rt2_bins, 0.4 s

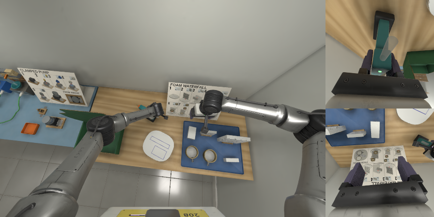R 420 -200 356, 0 0 -100, 0 100 0, 84. L 514 95 128, 22 35 -91, -85 53 0, 34. Base. Head 0 69. Camera 216 0 982, 36 0 -93, 0 -100 0

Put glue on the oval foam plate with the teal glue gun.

0 128 128 128 128 128 128 27 128 128 133 127 128 128 254 128 128 128 128 128
